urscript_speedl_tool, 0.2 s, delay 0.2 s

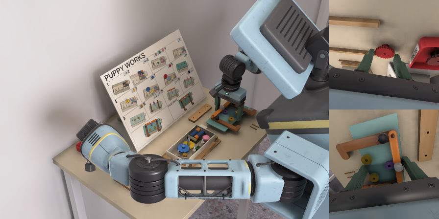R 231 1036 1263, 1 100 0, -77 1 64, 85. L -146 1038 1013, 39 87 31, -62 1 78, 47. Base. Camera 1068, -1 63 78, 100 1 0

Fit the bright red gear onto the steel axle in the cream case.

speedl(in_tool([0.000, 0.000, 0.000, 0.00, 0.00, 0.00]), a=5) # right
rq_move(80) # right
speedl(in_tool([-0.017, 0.001, -0.030, 0.00, 0.00, 0.00]), a=5) # left
rq_move(187) # left
set_base([0.000, 0.000, 0.00])
